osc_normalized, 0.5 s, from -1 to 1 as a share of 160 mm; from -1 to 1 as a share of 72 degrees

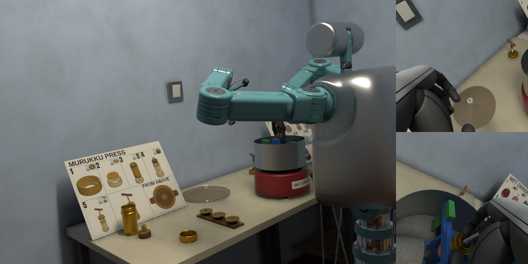R 423 -53 227, 1 1 -100, 84 -54 0, 15, tips 16 26 107, 17 67 108, 7 45 63. L 450 217 326, -7 -25 -97, -97 26 0, 25, tips 16 -19 106, 16 -75 108, 6 -43 74. Base. Camera -634 1283 528, 76 -64 -14, -65 -75 -10

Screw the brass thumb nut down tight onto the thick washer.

[0.016, 0.007, -0.002, 0.002, 0.003, 0.812, 0.54, -0.005, -0.029, 0.001, -0.001, 0.023, -0.002, 0.000, -0.003, 0.019, 0.000, 0.000, 0.000, 0.000, 0.000, 0.000, 0.48, 0.000, 0.000, 0.000, 0.000, 0.000, 0.000, 0.000, 0.000, 0.000, 0.000, 0.000, 0.000]
